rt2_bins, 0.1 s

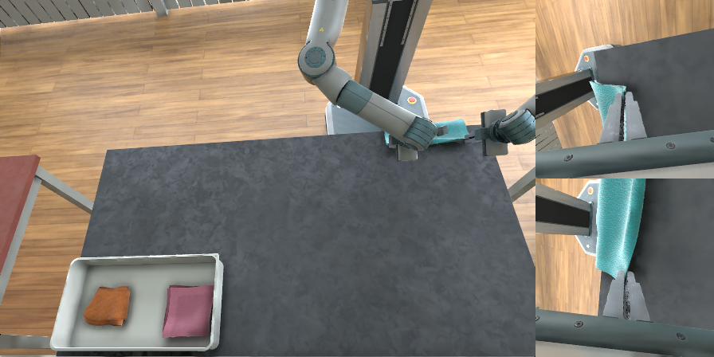R 550 -124 48, -46 0 -89, 89 -1 -46, 5. L 552 121 47, -45 0 -89, 89 -1 -45, 4. Base. Camera 1169 -432 1056, -45 -10 -89, 1 99 -12

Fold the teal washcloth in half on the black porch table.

0 129 128 126 128 128 128 251 130 128 126 128 128 128 251 128 128 128
